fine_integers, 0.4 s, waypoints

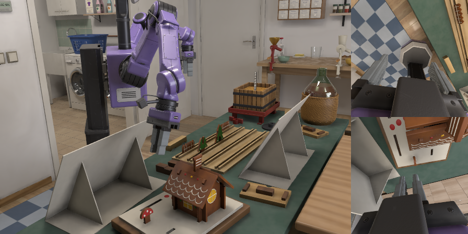R 107 -736 238, -28 -20 -94, 57 -82 1, 17. L 424 165 310, 0 0 -100, -1 -100 0, 94. Camera -14 -1664 625, 18 94 -29, 98 -20 -4
10661,-73647,23751,28551,8917,-4975,1692,42353,16471,30976,31366,-192,-27,9400

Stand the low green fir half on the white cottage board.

19446,-59556,21129,28542,9467,-4535,1692,42300,16401,30924,31352,-206,-43,9400
